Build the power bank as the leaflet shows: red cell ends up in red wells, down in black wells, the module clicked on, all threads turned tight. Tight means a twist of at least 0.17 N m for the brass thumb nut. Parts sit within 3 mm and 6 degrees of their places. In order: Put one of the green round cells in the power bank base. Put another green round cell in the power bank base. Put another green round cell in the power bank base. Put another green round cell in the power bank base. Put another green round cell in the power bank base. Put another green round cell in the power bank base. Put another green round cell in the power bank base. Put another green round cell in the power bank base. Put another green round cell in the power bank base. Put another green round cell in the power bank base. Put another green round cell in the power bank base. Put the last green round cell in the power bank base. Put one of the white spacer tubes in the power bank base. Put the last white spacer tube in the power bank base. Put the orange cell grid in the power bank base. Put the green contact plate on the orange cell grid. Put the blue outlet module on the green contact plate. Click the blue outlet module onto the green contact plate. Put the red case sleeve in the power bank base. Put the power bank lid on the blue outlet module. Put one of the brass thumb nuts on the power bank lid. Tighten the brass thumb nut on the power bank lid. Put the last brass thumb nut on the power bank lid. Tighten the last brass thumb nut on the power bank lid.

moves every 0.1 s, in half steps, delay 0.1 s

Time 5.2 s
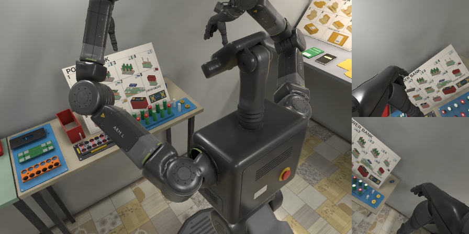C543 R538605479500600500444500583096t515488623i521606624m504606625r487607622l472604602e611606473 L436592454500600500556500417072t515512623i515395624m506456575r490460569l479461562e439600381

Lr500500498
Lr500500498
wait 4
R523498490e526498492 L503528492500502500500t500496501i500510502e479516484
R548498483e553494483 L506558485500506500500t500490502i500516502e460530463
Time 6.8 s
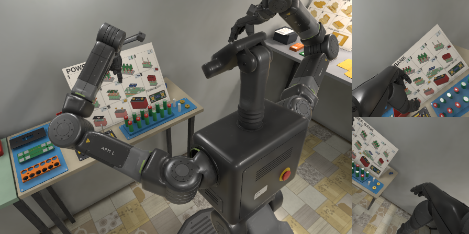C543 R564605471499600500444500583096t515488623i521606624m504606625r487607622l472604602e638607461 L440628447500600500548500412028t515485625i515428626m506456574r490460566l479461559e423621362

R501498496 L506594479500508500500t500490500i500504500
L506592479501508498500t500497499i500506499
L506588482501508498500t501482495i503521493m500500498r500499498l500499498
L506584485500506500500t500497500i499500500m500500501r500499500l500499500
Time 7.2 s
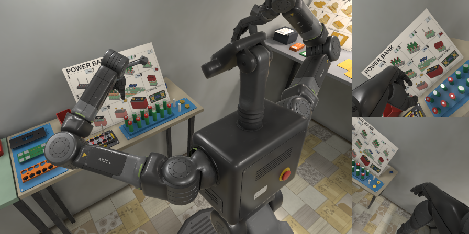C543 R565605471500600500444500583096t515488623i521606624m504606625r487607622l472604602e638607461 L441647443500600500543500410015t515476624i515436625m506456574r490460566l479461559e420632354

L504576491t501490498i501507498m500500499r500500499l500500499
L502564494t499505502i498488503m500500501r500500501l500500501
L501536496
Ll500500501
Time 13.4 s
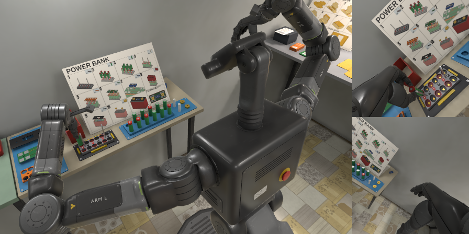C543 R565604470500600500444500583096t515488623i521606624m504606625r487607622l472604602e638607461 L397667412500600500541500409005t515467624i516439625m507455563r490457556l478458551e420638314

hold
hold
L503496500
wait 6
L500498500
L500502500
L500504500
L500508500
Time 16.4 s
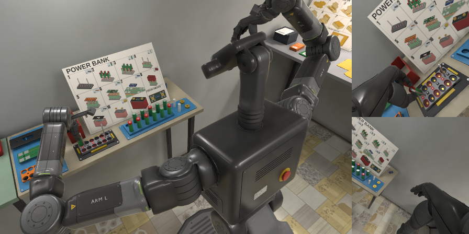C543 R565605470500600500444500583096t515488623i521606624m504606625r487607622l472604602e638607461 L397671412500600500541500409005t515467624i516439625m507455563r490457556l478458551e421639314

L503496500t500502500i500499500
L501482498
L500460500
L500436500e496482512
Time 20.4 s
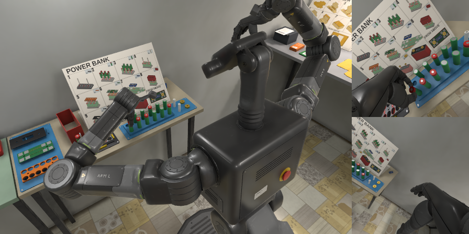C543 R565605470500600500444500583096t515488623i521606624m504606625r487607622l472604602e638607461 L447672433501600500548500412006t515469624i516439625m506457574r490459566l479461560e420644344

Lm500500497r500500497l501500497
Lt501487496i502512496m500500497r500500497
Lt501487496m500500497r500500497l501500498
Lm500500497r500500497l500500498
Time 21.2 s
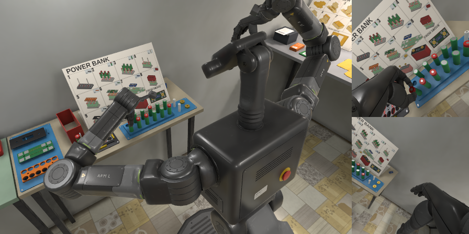C543 R565605470500600500444500583096t515488623i521606624m504606625r487607622l472604602e638607461 L447672433501600500548500412005t515468624i516440625m506456567r490460559l479460554e420644344

L501456498m500500497l500499498
L500428497
L501406498m500499498r499499499l500499498e497454520
L480404497
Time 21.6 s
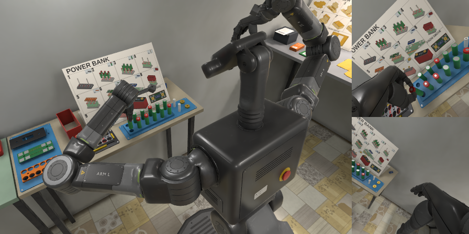C543 R565605470500600500444500583096t515488623i521606624m504606625r487607622l472604602e638607461 L447660433501600500548500412005t515468624i516440625m506456564r490459557l479459552e419639347

L440424497
L401450488m500499499r500499499
L382476477
L380488460
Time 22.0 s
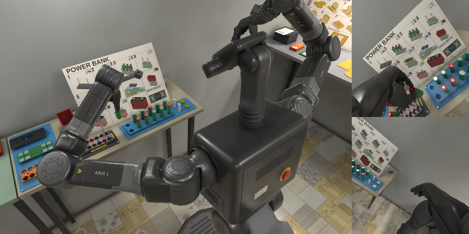C543 R565605471500600500444500583096t515488623i521606624m504606625r487607622l472604602e638607461 L431649431501600500547499412006t515468624i516440625m506455563r490458556l478458551e418634342

L385494443
L400500437
L419518441500500503500e504500425
L446542459
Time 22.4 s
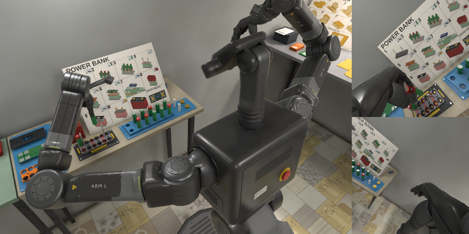C543 R565604470500600500444500583096t515488623i521606624m504606625r487607622l472604602e638607461 L410650420501600500547500412006t515468624i516440625m506455563r490457556l478458551e418635327

L474564481
L495574496
L503572500
L503552500
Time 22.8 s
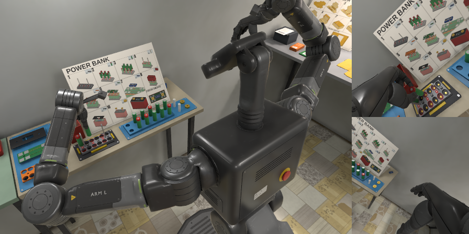C543 R565605470500600500444500583096t515488623i521606624m504606625r487607622l472604602e638607461 L406664418500600500547500412006t515468624i516440625m506455563r490457556l478458551e419638321

L501526498
L501504498
hold
hold
hold
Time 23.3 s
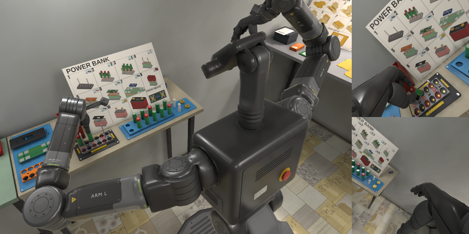C543 R565605470500600500444500583096t515488623i521606624m504606625r487607622l472604602e638607461 L406667418500600500547500412006t515468624i516440625m506455563r490457556l478458551e419639320

hold
L503498500
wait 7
L501500498
L501502498
L501506498
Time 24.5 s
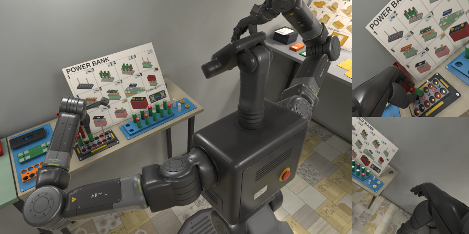C543 R565605470500600500444500583096t515488623i521606624m504606625r487607622l472604602e638607461 L407668418500600500547500412006t515468624i516440625m506455563r490457556l478458551e419639320

L501508498
L501510498
L501510498
L501508498
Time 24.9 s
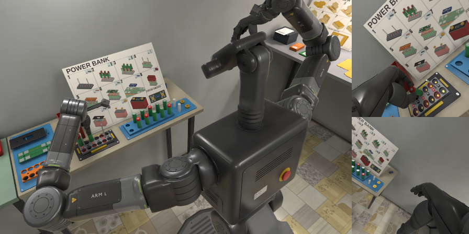C543 R565605470500600500444500583096t515488623i521606624m504606625r487607622l472604602e638607461 L407669418500600500547500412006t515468624i516440625m506455563r490457556l478458551e419640320

hold
hold
L501498498t502487496i501511496
hold
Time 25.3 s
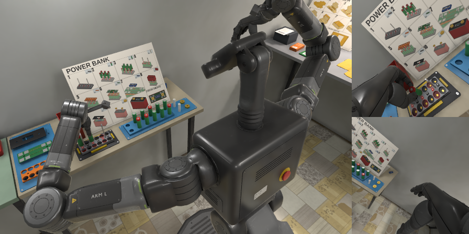C543 R565605470500600500444500583096t515488623i521606624m504606625r487607622l472604602e638607461 L407671418500600500547500412006t515468624i516440625m506455563r490457556l478458551e420640320

hold
Lt501493498i501506498
Lt499500500i501500500
Lt499501500i500499500
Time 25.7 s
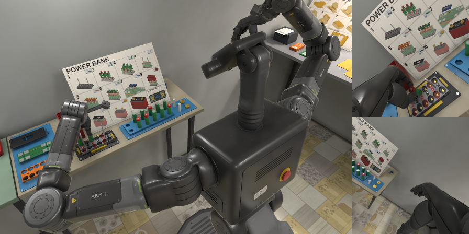C543 R565605470500600500444500583096t515488623i521606624m504606625r487607622l472604602e638607461 L407671418500600500547500412006t516468624i516439625m506455563r490457556l478458551e420640320

L501494498t500502500
L501480498
L501462498
L501440498
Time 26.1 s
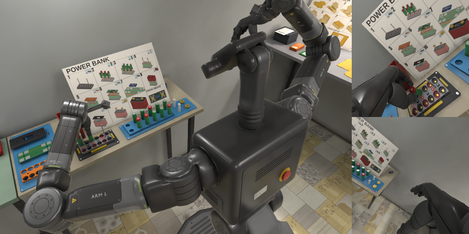C543 R565605470500600500444500583096t515488623i521606624m504606625r487607622l472604602e638607461 L407669418500600500547500412009t516470624i516438625m506455563r490457556l478458551e419639320

L507430500t500502500i500497500m500500502r500502502l500501501
L538440516500502500500m500502507r500502506l500502505
L576464532500504500500t499502501i499497501m500501504r500500505l500501504
L600488543500506500500i499498501m500501507r500500503l501501506e494496551
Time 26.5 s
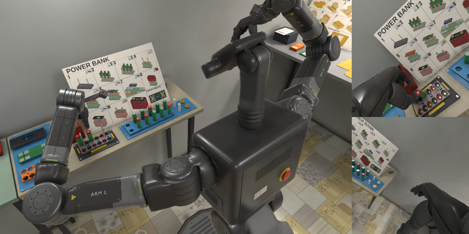C543 R565604470500600500444500583096t515488623i521606624m504606625r487607622l472604602e638607461 L411658420500600500547500412011t516471624i516435625m506456567r490459560l478460553e418637326

L609502545t500501500m500499504r500500502
L612514544500504500500r500500502l501501504
L608518543500504500500m500500502r500500502l500500502
L609520545500506500500m500500502r500500502
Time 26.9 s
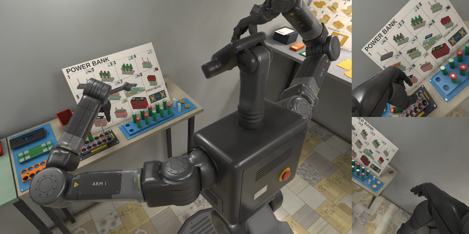C543 R565605470500600500444500583096t515488623i521606624m504606625r487607622l472604602e638607461 L432658429500600500544500410013t515472624i515434626m506456571r490459563l479461558e418638339

L606524542r500500502l500500501
L591530536501504498500m500500502
L571538529r500501501
L541546516r500501501e509518524
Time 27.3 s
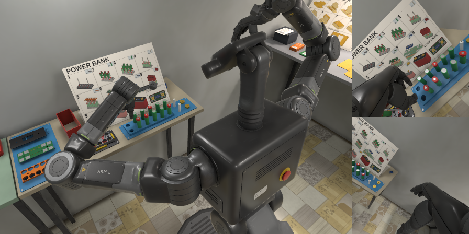C543 R565605471500600500444500583096t515488623i521606624m504606625r487607622l472604602e638607461 L452664437500600500542500409013t515473624i515434626m506456574r490459565l479461560e421642353

L516548505
L501534498500500500500
hold
hold
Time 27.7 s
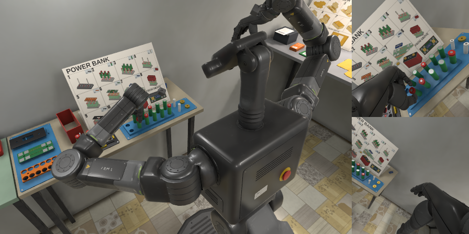C543 R565605470500600500444500583096t515488623i521606624m504606625r487607622l472604602e638607461 L455672438500600500541500409013t515473624i515434626m506456574r490460566l479461560e421645353

L500498497
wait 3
L498498496
hold
hold
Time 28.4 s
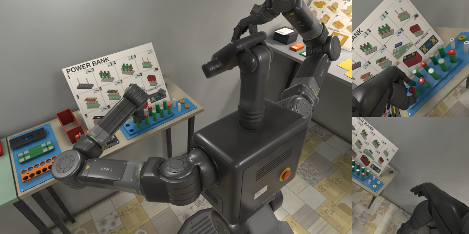C543 R565605470500600500444500583096t515488623i521606624m504606625r487607622l472604602e638607461 L455672438500600500541500409013t515473624i515434626m506456574r490460566l479461560e421645352

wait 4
Lt500496501i501507500
L501498498
Lt500496500i501507499
Lt499494500i500505500
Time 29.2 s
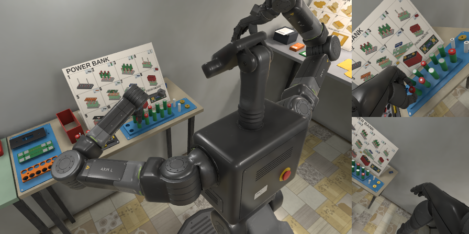C543 R565605470500600500444500583096t515488623i521606624m504606625r487607622l472604602e638606461 L455672438500600500541500409008t515470625i516439626m506456574r490460566l479461560e421645353

Lt500494498i501506498
Lt501489496i502511496m500500497r500499498l500500498
Lt502485495i503516494r500500497l501500497
Lm500500497
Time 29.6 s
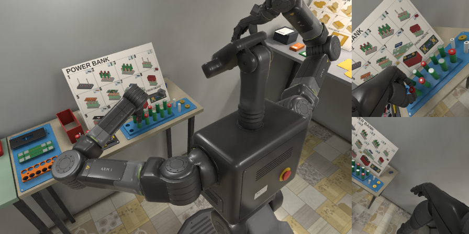C543 R565605471500600500444500583096t515488623i521606624m504606625r487607622l472604602e638607461 L455672438500600500541500409006t515469624i516441626m506456573r490459565l478461559e421645353

Lm500500497r500500497l501499497
Lm500500497r500500497
Lm500500497l500500498
Lm500500497r500500497l500500498
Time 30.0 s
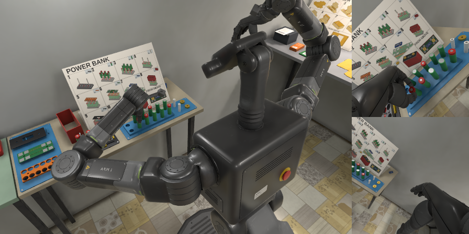C543 R565605470500600500444500583096t515488623i521606624m504606625r487607622l472604602e638606461 L455672438500600500541500409005t515468624i516441626m507456569r490460561l479460555e421645353

hold
L500496497m500500497r500499497l500499498
L500480497
L501456498i502514495m500500497l500499498
L501428498r499499499
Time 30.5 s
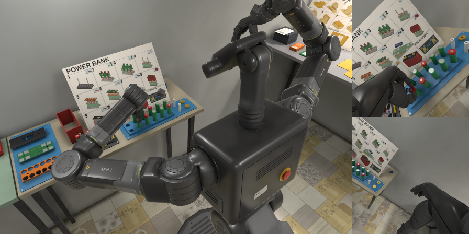C543 R565605470500600500444500583096t515488623i521606624m504606625r487607622l472604602e638607461 L455670438500600500541500409005t515468624i516441626m507456565r490459557l479459553e421643353

L500406497
L479404494
L444424485t503485496m500499499r500499499l500499499
L407454477
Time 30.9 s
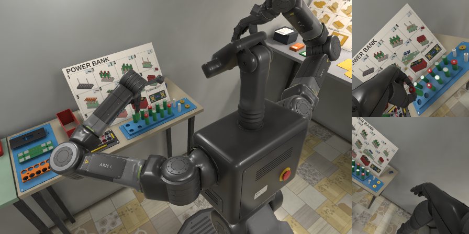C543 R565605471500600500444500583096t515488623i521606624m504606625r487607622l472604602e638606461 L453653438500600500541500409005t515468624i516441626m507456563r490458557l478459551e420636354

L384476471
L379490464e488496426
L384492455e492494424
L396500452
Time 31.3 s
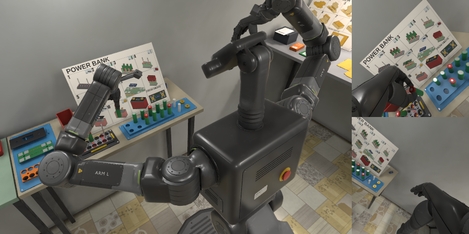C543 R565605470500600500444500583096t515488623i521606624m504606625r487607622l472604602e638607461 L430649432500600500541500409006t516468625i516441626m507455563r490458556l478458551e418635340

L420516453
L449542464
L476562482
L495574494
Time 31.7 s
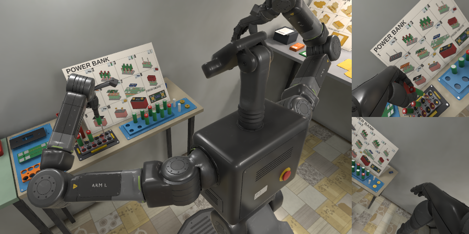C543 R565604470500600500444500583096t515488623i521606624m504606625r487607622l472604602e638606460 L416654424500600500541500409006t516468625i516441626m507455563r490458556l478458551e418637329

L503572500
L503552500
L503526500
hold
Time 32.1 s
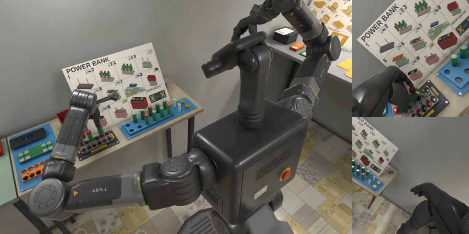C543 R565605470500600500444500583096t515488623i521606624m504606625r487607622l472604602e638606461 L415667424500600500541500409006t516468625i516441626m507455563r490458556l478458551e419641326

hold
hold
L501496498
hold
hold
L503496500
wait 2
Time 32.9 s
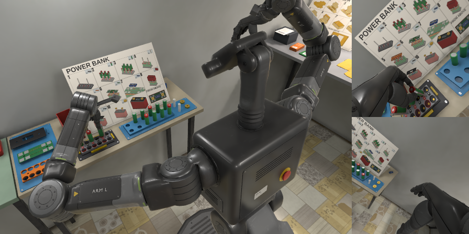C543 R565605470500600500444500583096t515488623i521606624m504606625r487607622l472604602e638606461 L416667424500600500541500409006t516468625i516441626m507455563r490458556l478458551e419641327

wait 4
L500498497
L496500495
L496504495
L498508496
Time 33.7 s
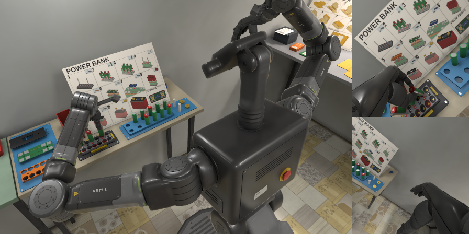C543 R565605470500600500444500583096t515488623i521606624m504606625r487607622l472604602e638606461 L415668424500600500541500409006t516468625i516441626m507455563r490458556l478458551e419641326

L501508498
L501508498
L501508498
L501508498
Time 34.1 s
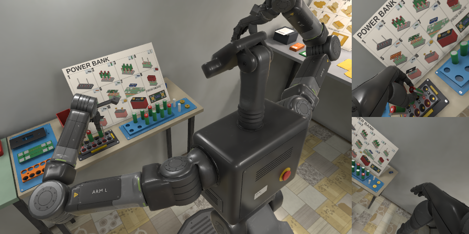C543 R565605470500600500444500583096t515488623i521606624m504606625r487607622l472604602e638606461 L415670424500600500541500409006t516468625i516441626m507455563r490458556l478458551e419642326

L501504498
hold
hold
L501498498t501489497i501511497
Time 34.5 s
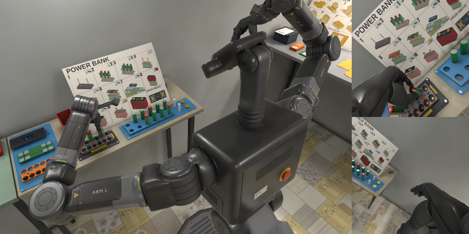C543 R565605470500600500444500583096t515488623i521606624m504606625r487607622l472604602e638606461 L415671424500600500541500409006t516468625i516441626m507455563r490458556l478458551e419642325

Lt500496499i500504499
Lt500501500i500499500
L501494498t500502500
L501480498t500502500i500498500
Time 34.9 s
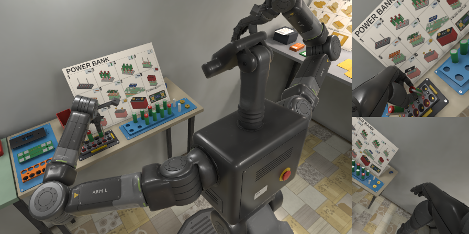C543 R565605470500600500444500583096t515488623i521606624m504606625r487607622l472604602e638606461 L415671424500600500541500409008t516470625i516439626m507455563r490458556l478458551e419642325

L501460498t500502500i500498500
L501440498t500503500i500497500
L507430500500502500500t500501500m500500502r500502502l500501501e495474516
L539444514500510500500t499501500i499497500m500501507r500502506l501502505
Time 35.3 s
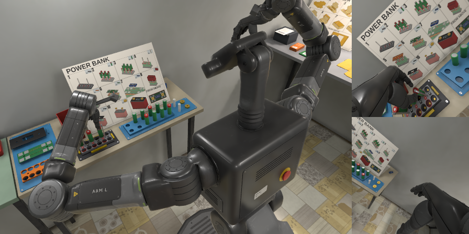C543 R565605470500600500444500583096t515488623i521606624m504606625r487607622l472604602e638606461 L415663424500600500541500409012t516472625i516436626m507455563r490458556l478458551e418639328

L574468528500518500500m500501508l500502504
L600496540500522500500m500501504l501502504
L605510544500522500500m500500502r500500502l501501504
L609516545500522500500m499500502r500500502l501501504
